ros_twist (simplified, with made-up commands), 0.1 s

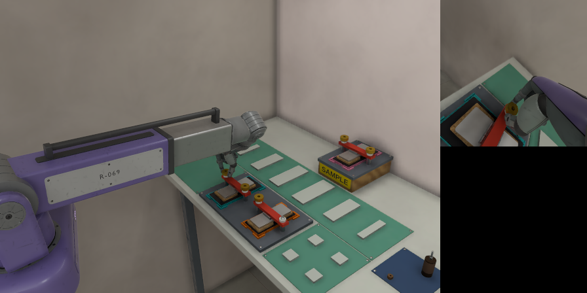R 603 290 62, -1 0 -100, -35 94 0, 2, tips 15 32 121, 16 65 123, 7 33 81, -8 30 73, -17 31 64. Base. Camera 274 -715 766, 26 83 -50, 94 -34 -7

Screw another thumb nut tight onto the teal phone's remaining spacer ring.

twist: {linear: {x: 0.000, y: 0.000, z: 0.000}, angular: {x: 0.00, y: 0.00, z: 0.00}}
gripper: {position: 0.000}
thumb: {thumb_x: 0.000, thumb_y: 0.000, thumb_z: 0.000}
index: {index_x: 0.000, index_y: 0.000, index_z: 0.000}
middle: {middle_x: 0.000, middle_y: -0.006, middle_z: -0.014}
ring: {ring_x: 0.001, ring_y: -0.006, ring_z: -0.020}
little: {little_x: 0.005, little_y: 0.001, little_z: -0.017}
cmd_vel: {linear: {x: 0.000, y: 0.000}, angular: {z: 0.00}}
